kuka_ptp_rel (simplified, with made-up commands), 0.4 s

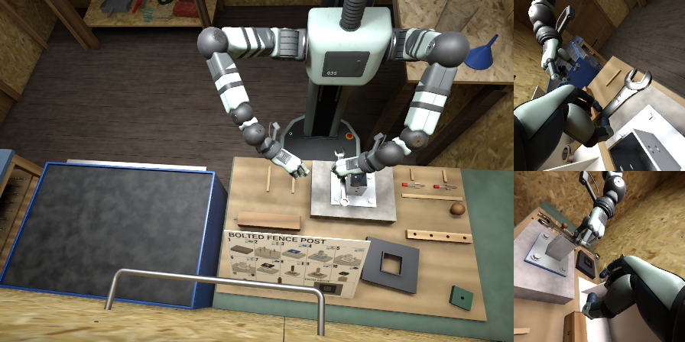R joints 142 45 23 110 -6 -20 -74, 517 -144 228, 17 30 -94, 46 82 34, 20, tips 14 17 90, 14 62 92, 5 36 62, -8 34 56. L joints 138 0 12 91 -36 -33 -55, 497 2 200, 0 -2 -100, -5 100 -2, 7, tips 14 -24 91, 15 -50 92, 5 -37 53, -9 -36 47. Torso joints 708. Base. Camera 889 -161 1136, -38 -12 -92, -10 99 -9

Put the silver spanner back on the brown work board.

R: PTP_REL {A1 0.22, A2 0.19, A3 -0.13, A4 0.05, A5 0.04, A6 -0.18, A7 -0.05}
R: GRIP(19.7)
L: PTP_REL {A1 7.08, A2 7.17, A3 -7.99, A4 9.04, A5 3.32, A6 4.16, A7 1.19}
L: GRIP(0.0)
